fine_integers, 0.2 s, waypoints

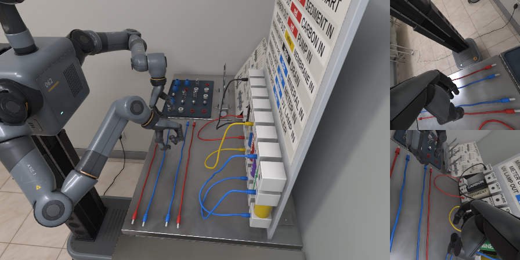R 503 -79 172, 23 -30 -93, 70 72 -6, 9, tips 17 28 108, 26 64 109, 6 44 75, -13 40 67. L 439 147 152, 58 -4 -81, 75 41 52, 29, tips 17 -24 124, 26 -70 124, 6 -69 125, -15 -70 121. Base. Camera 663 -668 791, -10 74 -67, 99 10 -3
50316,-7943,17155,10388,25963,-2750,923,1683,2849,10782,2555,6436,10859,560,4409,7494,-1311,4028,6676,43936,14741,15175,14139,21476,4090,2909,1694,-2393,12369,2559,-6960,12448,560,-6946,12466,-1465,-7012,12119,0,0,0

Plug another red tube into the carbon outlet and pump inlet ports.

51164,-6171,16331,14251,25282,-1915,985,1707,2785,10757,2546,6471,10851,560,4395,7421,-1306,4028,6599,43104,15573,15320,13341,22698,3477,2947,1688,-2413,12365,2528,-6973,12450,560,-7018,12469,-1429,-7018,12115,-3,0,0
